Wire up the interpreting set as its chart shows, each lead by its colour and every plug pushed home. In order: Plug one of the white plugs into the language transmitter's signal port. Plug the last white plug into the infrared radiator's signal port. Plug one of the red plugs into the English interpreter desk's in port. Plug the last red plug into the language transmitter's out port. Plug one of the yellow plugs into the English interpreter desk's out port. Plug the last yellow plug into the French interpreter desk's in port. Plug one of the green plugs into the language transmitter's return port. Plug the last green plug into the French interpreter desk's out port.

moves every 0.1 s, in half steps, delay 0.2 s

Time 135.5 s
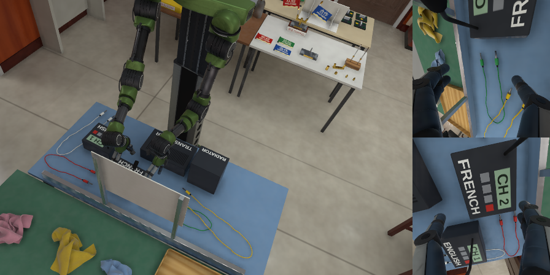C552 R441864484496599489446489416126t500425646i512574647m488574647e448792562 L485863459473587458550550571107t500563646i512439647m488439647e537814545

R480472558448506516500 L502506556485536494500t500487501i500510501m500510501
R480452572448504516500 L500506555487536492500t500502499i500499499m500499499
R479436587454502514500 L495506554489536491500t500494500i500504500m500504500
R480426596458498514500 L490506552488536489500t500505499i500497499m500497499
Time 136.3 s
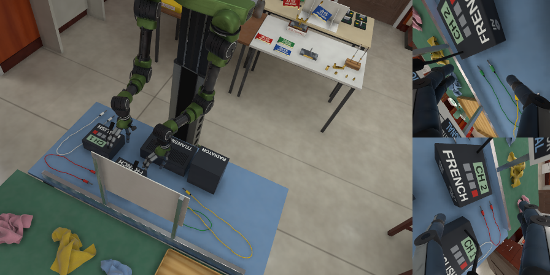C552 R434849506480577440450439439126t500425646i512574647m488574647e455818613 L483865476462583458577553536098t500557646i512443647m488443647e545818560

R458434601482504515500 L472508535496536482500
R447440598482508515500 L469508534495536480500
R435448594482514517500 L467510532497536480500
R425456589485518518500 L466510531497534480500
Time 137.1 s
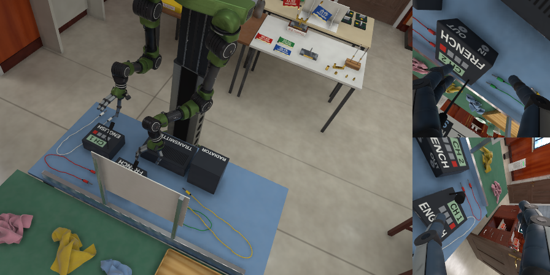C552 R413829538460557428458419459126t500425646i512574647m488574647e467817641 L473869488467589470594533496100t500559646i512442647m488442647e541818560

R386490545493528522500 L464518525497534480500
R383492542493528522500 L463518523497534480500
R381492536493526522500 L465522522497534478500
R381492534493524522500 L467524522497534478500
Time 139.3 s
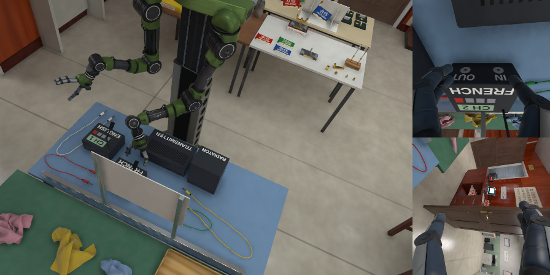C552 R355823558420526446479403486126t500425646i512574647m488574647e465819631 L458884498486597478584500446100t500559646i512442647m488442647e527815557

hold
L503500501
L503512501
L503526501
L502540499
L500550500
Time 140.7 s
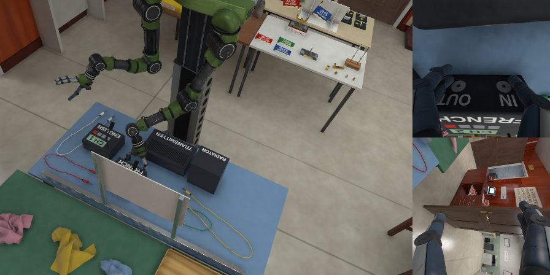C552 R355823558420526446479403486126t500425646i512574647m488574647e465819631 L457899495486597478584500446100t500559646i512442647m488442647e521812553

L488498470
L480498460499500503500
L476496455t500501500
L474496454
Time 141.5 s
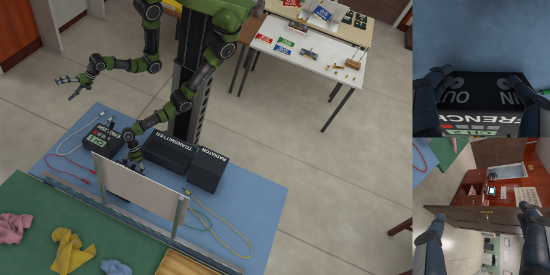C552 R355823559420526446479403486126t500425646i512574647m488574647e465819631 L453899488487597479585500447100t500559646i512442647m488441646e513807547

L495496491m500501500
Lt500502499
L496496495t500497500i500503500m500505500
L501492504t500489500i500511500m500513500
L506486513t500487500
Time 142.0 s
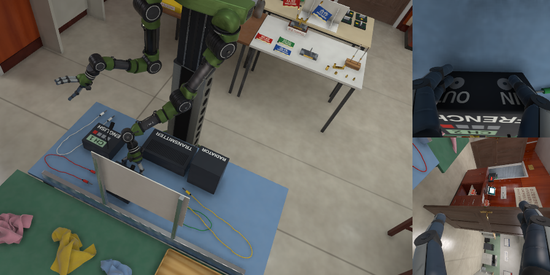C552 R355823558420526446479403486126t500425646i512574647m488574647e464819631 L453899487487597479585500447100t500559645i512443647m488442646e513807547

L512474521t500488499i500511498m500513499
L513464525499496504500t500488492i500511492m500513492
L511446526500488513500t500487487i500512488m500513487
L506430523503482520500t500488486i500512486m500512486
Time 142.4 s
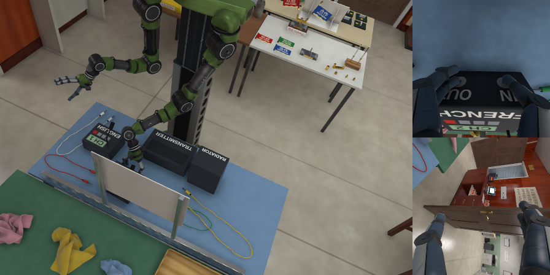C552 R355823558420526446479403486126t500425646i512574647m488574647e465819631 L454896490486597478585501447069t500544643i512458644m488458644e518810550

L502424518505476526500t500489491i500511491m500511492
L498426513506472530500t500494497i500505498m500504498
L494430508505470534500t500493496i500504498m500504498
L492430503505470534500t500496499i500504499m500504499
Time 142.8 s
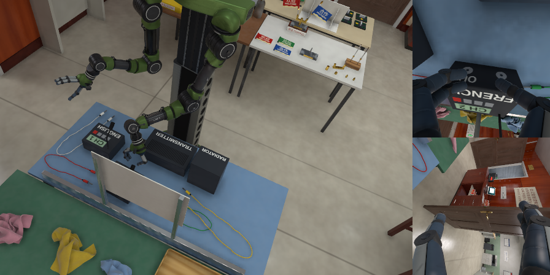C552 R355823559420526446479403486126t500425646i512574647m488574647e465819631 L454883493475594477590514459041t500530630i512471632m488472631e526814555

L489432499505470534500t500494498i500505498m500505498
L488434496505470534500t500489496i500509497m500509497
L485436493505470534500t500499500i500502500m500501500
L484436491505470534500t500503502
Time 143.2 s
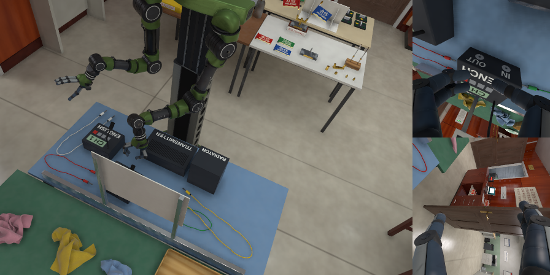C552 R355823558420526446479403486126t500425646i512574647m488574647e465819631 L451871493460588474591534476028t500522627i512477630m488477629e531816557

L482436489505470534500m500497502
L481436487506470536500
L478438486506470536500
L480438486505470534500
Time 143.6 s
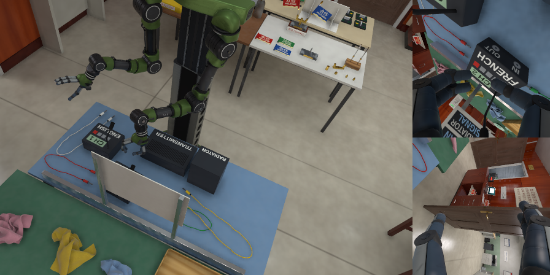C552 R355823558420526446479403486126t500425646i512574647m488574647e465819631 L448860491448579468585553494031t500524629i512477630m488476630e534816557

L478438486505470534500
L478436484507470533500
L477436482507468533500
L476436481507468533500
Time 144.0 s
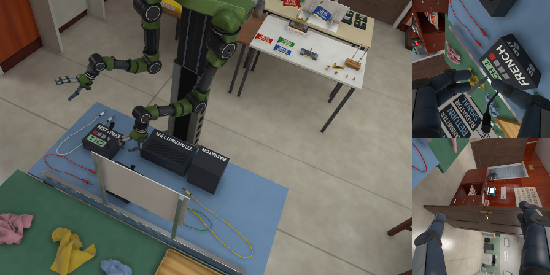C552 R355823558420526446479403486126t500425646i512574647m488574647e465819631 L443849488439569460571569511031t500524629i512477630m488476631e534816557

L475438481505470534500
L475438483505470534500
L475436483507470533500
L477436482507470533500
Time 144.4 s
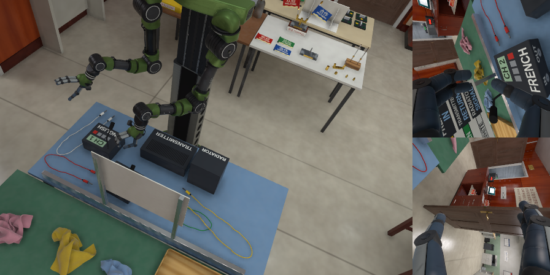C552 R355823558420526446479403486126t500425646i512574647m488574647e465819631 L439838485435558451552581526031t500524629i512477630m488476631e533816556

L475436481508470535500
L474436479508470535500
L474434479507470533500
L475434481507470533500
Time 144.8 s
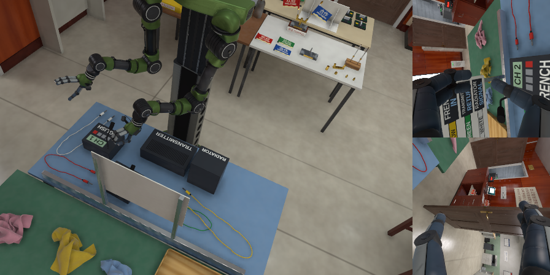C552 R355823558420526446479403486126t500425646i512574647m488574647e465819631 L434826481434547441529588538031t500524629i512477630m488476631e531815554

L476434481509470533500
L476434481510470535500
L476434479510470535500
L476436481510472535500
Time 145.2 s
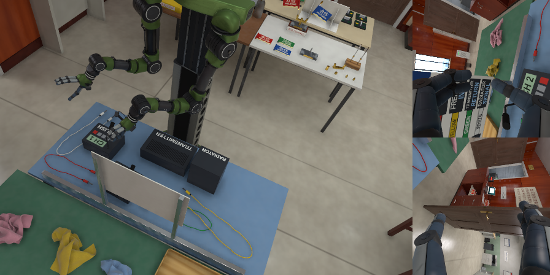C552 R355823558420526446479403486126t500425646i512574647m488574647e465819631 L429815477438537431503589546031t500524629i512477630m488476631e528814552

L478436480509472533500
L482440483508476531500
L485452486506480525500
L489466491504486518500
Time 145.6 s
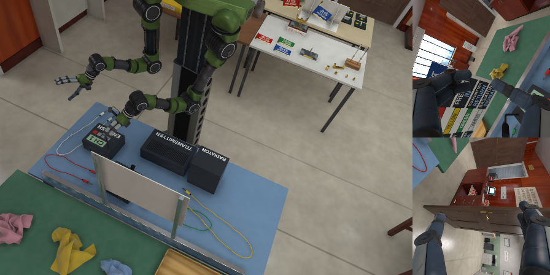C552 R355823558420526446479403486126t500425646i512574647m488574647e465819631 L425804473444530423477584549031t500524629i512477630m488476631e524812550

L495482498
L500490500
L503496501501500502500
hold
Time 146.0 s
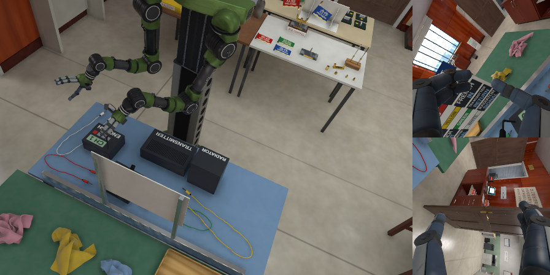C552 R355823558420526446479403486126t500425646i512574647m488574647e465819631 L423799472447527420468581549031t500524629i512477630m488476631e522811549

hold
hold
B497495501
B492487503
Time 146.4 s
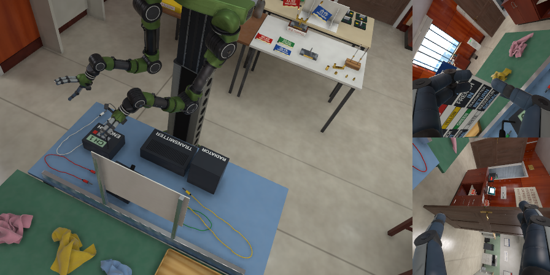C552 R355823558420526446479403486126t500425646i512574647m488574647e465819631 L423799472446527420467581549031t500524629i512477630m488476631e522811549

B486477506
B481468509
B477459511
B473452512
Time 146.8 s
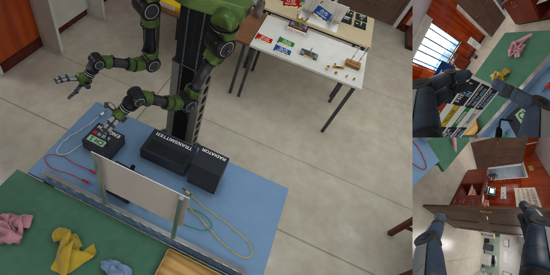C552 R352822563420526445479403485126t500425646i512574647m488574647e460819639 L422800478447527420467580549031t500524629i512477630m488476631e519812558

B469446514
B467442515
B466440516
B466440516
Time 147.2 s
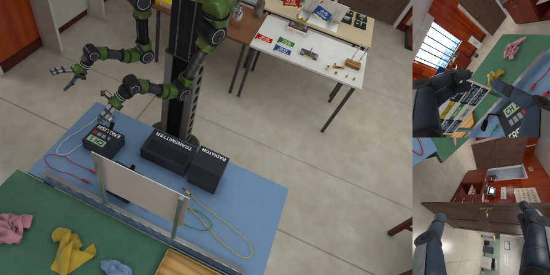C552 R342823580423526442479403485126t500425646i512574647m488574647e447819659 L414799497451527417465581548031t500524629i512477630m488476631e509811580

B466441516
B467443515
B470447513
B473453512
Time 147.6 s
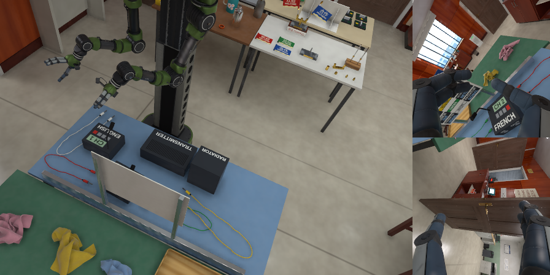C552 R329823597426526438480403484126t500425646i512574647m488574647e431819680 L405799518455527415463581546031t500524629i512477630m488476631e496811605

L505500497 B477461510
B482469509
B487478506
B493487503
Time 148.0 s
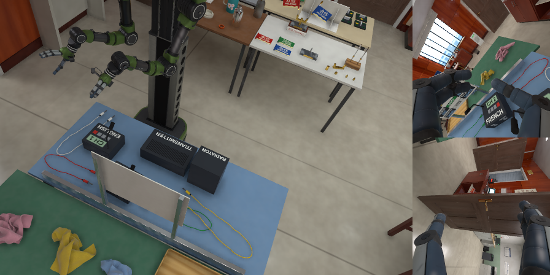C552 R320823609428526436480403483126t500425646i512574647m488574647e419819695 L398799532457527414461581545031t500524629i512477630m488476631e487811621

hold
hold
hold
hold
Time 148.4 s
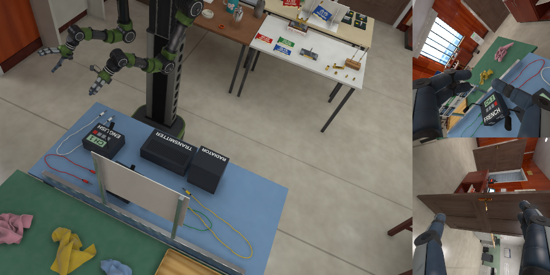C552 R318823610428526436481403483126t500425646i512574647m488574647e417819698 L398799534458527414461581545031t500524629i512477630m488476631e485811624

hold
hold
hold
hold
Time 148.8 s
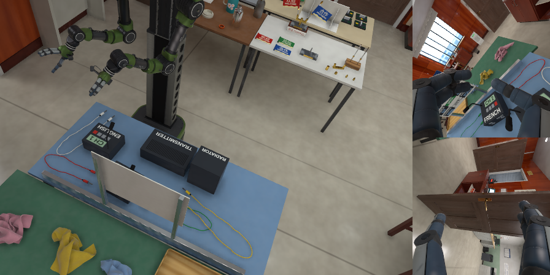C552 R318823610428526436481403483126t500425646i512574647m488574647e417819697 L398799534458527414461581545031t500524629i512477630m488476631e485811624

hold
L504500499
R502506502e500510500 L502508502e500508500
R503522504e500524500 L503522504e500524500
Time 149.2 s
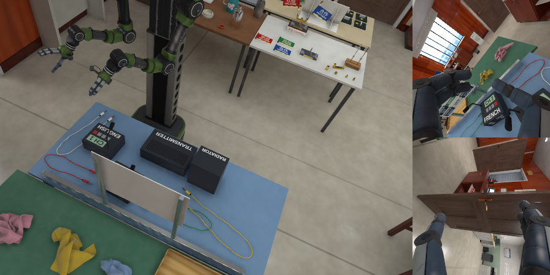C552 R318823610428526436481403483126t500425646i512574647m488574647e417819697 L398799533458527414461581545031t500524629i512477630m488476631e485811624

R503542504e500540500 L503542504e500540500
R502556502e500550500 L502554502e502550502
R502560500e500552500 L502560502e502554502
R502554500e500552500 L502554502e500552500
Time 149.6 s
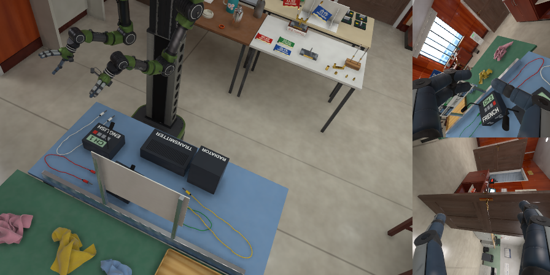C552 R318829611428526436481403483126t500425646i512574647m488574647e417824698 L398806534458527414461581545031t500524629i512477630m488476631e485817624

R502538502e497552496 L502540502e495548497
hold
hold
R502498502
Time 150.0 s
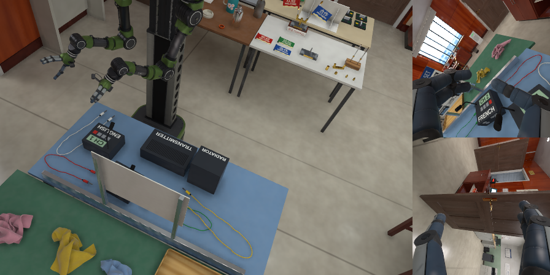C552 R318837610428526436481403483126t500425646i512574647m488574647e417833698 L398814534458527414461581545031t500524629i512477630m488476631e485826624

hold
hold
hold
L503508507504498499500
L503520516510496500500
